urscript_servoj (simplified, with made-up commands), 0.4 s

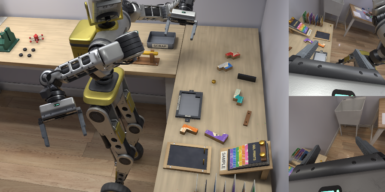R joints 134 19 58 133 112 89 -108, 81 -615 435, 45 -77 -46, -87 -50 -2, 110. L joints 52 44 -25 119 -64 79 -25, 350 76 383, -10 -88 -46, -99 7 7, 110. Torso joints 474. Base. Camera 522 -1206 1250, -20 69 -69, 98 21 -7
right: servoj([2.3350, 0.3348, 1.0040, 2.3162, 1.9477, 1.5513, -1.8826])
right: rq_move(0)
left: servoj([0.9077, 0.7761, -0.4412, 2.0750, -1.1112, 1.3871, -0.4304])
left: rq_move(0)
set_torso([0.474])
set_base([0.000, 0.000, 0.0000])

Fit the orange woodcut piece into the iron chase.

right: servoj([2.3356, 0.3359, 1.0036, 2.3157, 1.9476, 1.5517, -1.8829])
set_base([0.076, 0.000, 0.0000])
